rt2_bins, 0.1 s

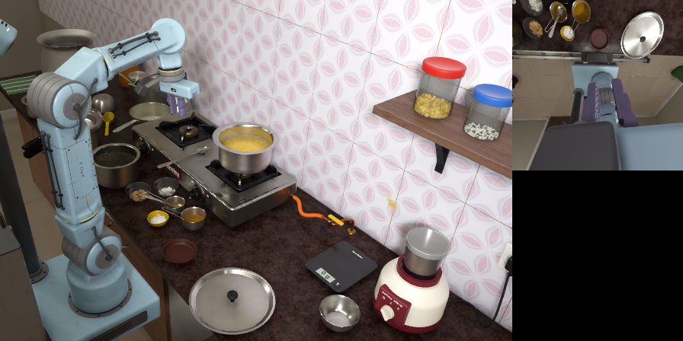R 364 79 479, 4 -6 -100, 27 -96 7, 19. Base. Camera -242 -935 1061, 56 62 -55, 77 -64 6

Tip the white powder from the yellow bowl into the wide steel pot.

0 130 136 111 127 126 138 187 128 128 128
